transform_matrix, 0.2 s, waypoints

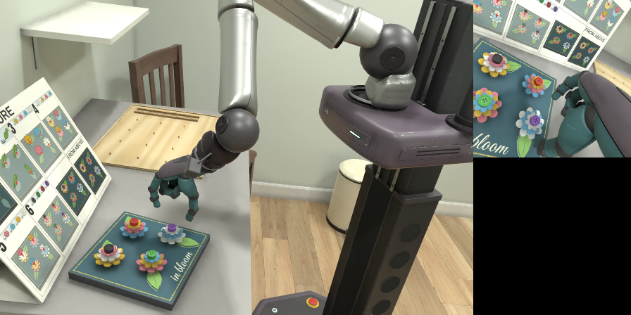R 513 39 920, 0 0 -100, 72 -69 0, 42, tips 15 8 123, 15 86 124, 6 44 73, -9 40 62, -22 40 56. Base. Camera 660 720 1429, -33 -82 -48, -94 31 11
matrix: 0.691 0.723 0.002 0.513 0.723 -0.691 -0.003 0.039 -0.001 0.004 -1.000 0.920; gripper: 0.042; thumb: 0.015 0.008 0.123; index: 0.015 0.086 0.124; middle: 0.006 0.044 0.073; ring: -0.009 0.040 0.062; little: -0.022 0.040 0.056
base: 0.000 0.000 0.000

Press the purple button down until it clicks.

matrix: 0.696 0.718 -0.001 0.514 0.718 -0.696 -0.005 0.050 -0.004 0.002 -1.000 0.988; gripper: 0.047; thumb: 0.015 0.004 0.124; index: 0.015 0.090 0.124; middle: 0.006 0.044 0.074; ring: -0.009 0.040 0.063; little: -0.021 0.040 0.058
